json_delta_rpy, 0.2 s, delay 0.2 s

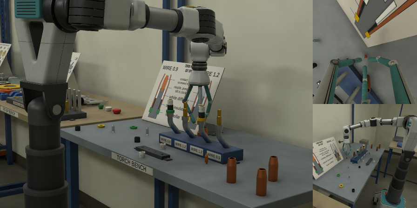R 664 -79 75, -1 0 -100, 29 -96 0, 23, tips 0 -18 199, 16 9 200, -15 9 199. Base. Camera -884 -1366 482, 70 69 -17, 70 -71 1

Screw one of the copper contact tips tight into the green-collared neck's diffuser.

{"arm": {"position": {"x": 0.1, "y": -0.5, "z": -0.3}, "rotation": {"roll": 0.0, "pitch": -0.3, "yaw": 0.3}}}
